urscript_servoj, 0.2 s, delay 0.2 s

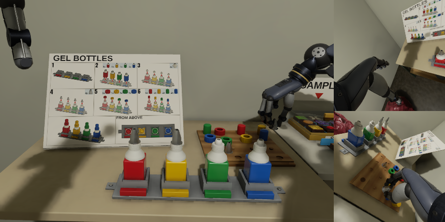R joints 74 95 -83 106 114 -51 -44, 431 -436 85, 0 0 -100, 72 69 0, 11, tips 14 34 125, 25 60 126, 6 59 125, -10 41 57, -22 41 51. L joints 101 53 -67 110 76 -97 53, 523 227 323, 0 0 -100, -100 0 0, 96, tips 15 12 123, 21 -106 124, 4 -106 125, -13 -107 122, -28 -104 102. Torso joints 586. Base. Camera 201 323 351, 62 -72 -31, -75 -66 2
servoj([1.2869, 1.6629, -1.4533, 1.8465, 1.9856, -0.8861, -0.7662]) # right
rq_move(226) # right
set_thumb([0.014, 0.034, 0.125]) # right
set_index([0.025, 0.060, 0.126]) # right
set_middle([0.006, 0.059, 0.125]) # right
set_ring([-0.010, 0.041, 0.057]) # right
set_little([-0.022, 0.041, 0.051]) # right
servoj([1.7607, 0.9269, -1.1731, 1.9275, 1.3275, -1.6851, 0.9325]) # left
rq_move(0) # left
set_thumb([0.015, 0.012, 0.123]) # left
set_index([0.021, -0.106, 0.124]) # left
set_middle([0.004, -0.106, 0.125]) # left
set_ring([-0.013, -0.107, 0.122]) # left
set_little([-0.028, -0.104, 0.102]) # left
set_torso([0.586])
set_base([0.000, 0.000, 0.0000])

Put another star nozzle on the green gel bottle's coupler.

servoj([1.3473, 1.6356, -1.3120, 1.9714, 1.8936, -1.0148, -0.5075]) # right
rq_move(255) # right
set_thumb([0.017, 0.047, 0.121]) # right
set_index([0.023, 0.051, 0.123]) # right
set_middle([0.006, 0.055, 0.123]) # right
set_ring([-0.011, 0.043, 0.056]) # right
set_little([-0.021, 0.041, 0.052]) # right
set_base([0.000, 0.000, -0.0003])
